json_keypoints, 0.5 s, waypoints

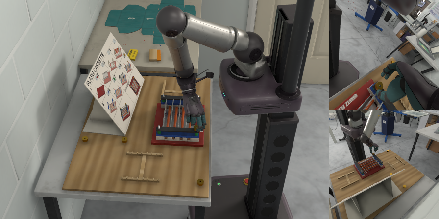R 244 27 118, -1 0 -100, -23 97 0, 39, tips 15 20 124, 24 74 125, 7 74 125, -10 40 66, -22 39 59. Base. Camera 482 1424 1345, -6 -77 -63, -100 9 -1
{"arm": {"points": [245.4, 27.1, 238.1, 250.6, -1.9, 118.1, 236.8, 55.4, 118.2], "thumb": [15.0, 19.7, 124.4], "index": [24.0, 73.7, 125.1], "middle": [6.6, 73.7, 125.5], "ring": [-9.6, 40.2, 65.6], "little": [-21.5, 39.1, 59.3]}, "base": [0.0, 0.0, 0.000]}

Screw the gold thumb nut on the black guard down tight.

{"arm": {"points": [245.6, 27.1, 239.2, 266.9, 5.9, 119.3, 223.0, 45.8, 119.1], "thumb": [14.9, 19.4, 124.2], "index": [24.0, 73.8, 125.1], "middle": [6.5, 73.2, 125.7], "ring": [-9.7, 40.1, 65.6], "little": [-21.3, 38.8, 58.9]}, "base": [0.1, 0.0, 0.000]}
